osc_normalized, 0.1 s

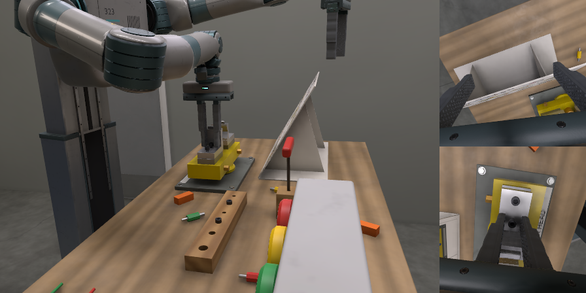R 426 -33 118, 0 0 -100, -98 -20 0, 25. L 707 219 338, 0 0 -100, 0 -100 0, 128. Base. Camera 915 -899 387, -45 85 -27, 89 46 -4

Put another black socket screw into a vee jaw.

[0.000, -0.002, 0.009, 0.000, 0.000, 0.000, 0.62, 0.000, 0.000, 0.000, 0.000, 0.000, 0.000, -1.00, 0.000, 0.000, 0.000]
